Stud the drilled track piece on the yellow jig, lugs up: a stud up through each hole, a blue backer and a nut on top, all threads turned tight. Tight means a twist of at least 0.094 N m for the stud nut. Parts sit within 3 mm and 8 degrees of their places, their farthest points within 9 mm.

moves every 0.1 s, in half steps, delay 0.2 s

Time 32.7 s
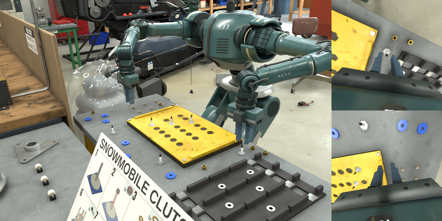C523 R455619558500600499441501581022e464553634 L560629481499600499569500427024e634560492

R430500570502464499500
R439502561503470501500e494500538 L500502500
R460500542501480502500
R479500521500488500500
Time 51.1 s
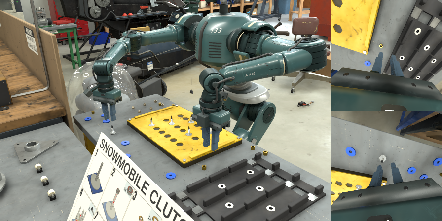C523 R437627533501600499413501550025e457562606 L530618453500600500567500426022e602552469

R501504497 L558500405499482498500
L554500409500484500500e503498501
R500502500 L547500419498486501500
R500502500 L531498445497490499500
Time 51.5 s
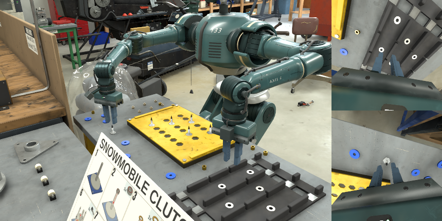C523 R438628531500600499413501550025e459563602 L543618432500600500576500435022e607555470

L517500472
L505500488
hold
L500500500
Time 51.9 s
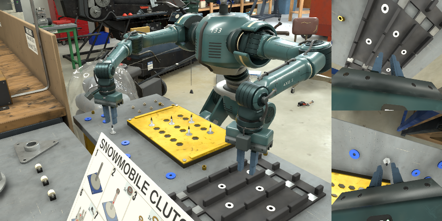C523 R438629531500600499413501550025e459563602 L549618422500600500580500440022e607555470

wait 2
R501502502501500502500
R501504502
R500514500e502500495
R500528500
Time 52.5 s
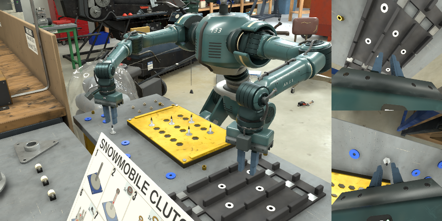C523 R438629531500600499413500550025e459563603 L549618422500600499580500440022e606555470

R500538500
R501542502
R500532500
R500520500
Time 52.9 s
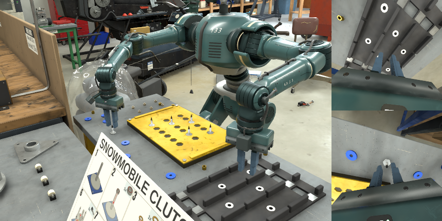C523 R438634531500600499413500550025e460565602 L549618422500600499580500440022e607555470

hold
hold
R500500500500500500475
hold
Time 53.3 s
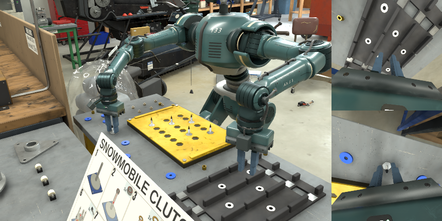C523 R438639531500600499413500550025e460568601 L549618422500600499580500440022e607555470

hold
R500500500
hold
hold
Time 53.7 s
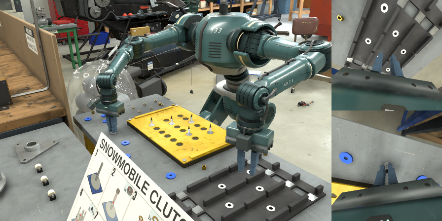C523 R438639531499600499413500550007e460568601 L549618422500600499580500440022e607555470

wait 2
R505488497
R515474495
R538460486
R562456476501500497500
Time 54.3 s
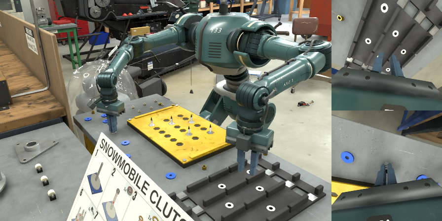C523 R439637531500600499413500550006e460567601 L549618422500600499580500440022e606555470

R585468470e511472481
R599486465500502500500
R602498463
R601500462
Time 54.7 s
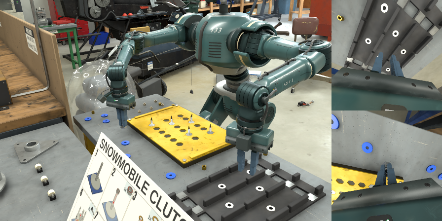C523 R451630526500600500413500550006e461562600 L549618422500600499580500440022e606554470

R601500462
R602500463
R601500464499500498500e539496457
R594500465
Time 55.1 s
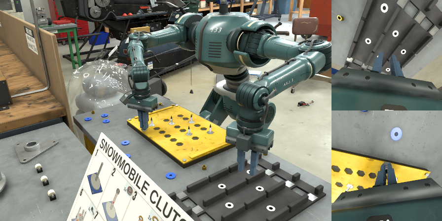C523 R475630517500600500414500551006e467562592 L549618422500600499580500440022e606554470

R575498472
R551500482500502500500
R524502490
R507502496
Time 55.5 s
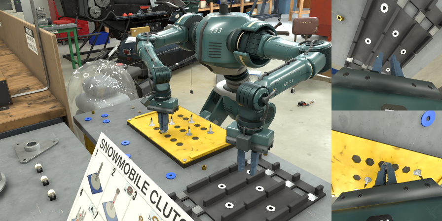C523 R493630511500600500414500551006e475561584 L549618422500600499580500440022e606555470

R500502500
R500502500
R500502500
hold
